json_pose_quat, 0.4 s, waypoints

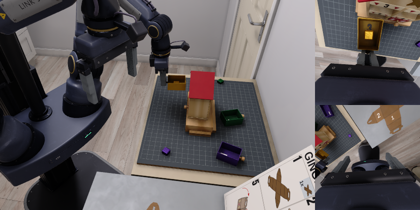R 446 4 386, 0 0 -100, 0 -100 0, 110. L 325 357 132, 5 4 -100, 56 -83 -1, 13. Base. Camera 782 -276 700, -46 59 -66, 80 61 -1
{"right": {"position": [0.446, 0.004, 0.386], "rotation": [0.001, 1.000, 0.000, -0.001], "gripper": 0.110}, "left": {"position": [0.325, 0.357, 0.132], "rotation": [0.013, -0.956, -0.292, -0.032], "gripper": 0.013}, "base": [0.000, 0.000, 0.000]}

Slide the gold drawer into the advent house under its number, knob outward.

{"right": {"rotation": [0.000, 1.000, 0.000, -0.001]}, "left": {"position": [0.341, 0.347, 0.136], "rotation": [0.008, -0.966, -0.257, -0.036], "gripper": 0.008}}
